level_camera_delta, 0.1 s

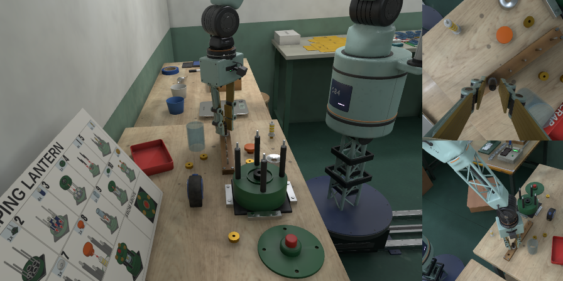R 18 470 928, 0 100 0, -70 0 -71, 34. Base. Camera 525, -3 49 87, 100 6 0

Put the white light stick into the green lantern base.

R500498500500500500501
